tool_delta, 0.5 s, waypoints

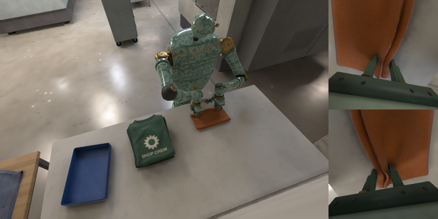R 185 1035 722, 6 99 -14, 29 -15 -95, 34. L 363 1034 779, 5 99 -14, -30 15 94, 35. Base. Camera 1853, -6 79 61, 100 7 0

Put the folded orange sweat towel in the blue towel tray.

R500506502501499500491 L499495501499500500490
